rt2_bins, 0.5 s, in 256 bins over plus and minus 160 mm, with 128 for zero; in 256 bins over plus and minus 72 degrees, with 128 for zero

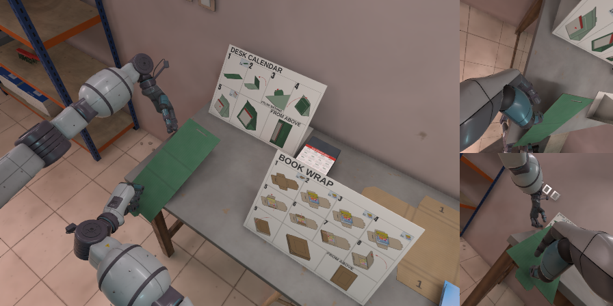R 600 298 15, 46 21 -86, 70 51 50, 13, tips 21 35 153, 23 82 155, 8 54 93. L 846 467 85, -29 -94 -19, -31 -9 95, 22, tips 21 -37 153, 30 -79 154, 6 -79 155. Base. Camera 513 -287 958, 39 46 -79, 79 -61 3

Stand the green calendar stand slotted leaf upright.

0 128 128 128 128 128 128 227 128 128 128 128 128 128 128 128 128 122 107 125 129 127 128 209 128 128 128 128 128 128 128 128 128 128 128 128
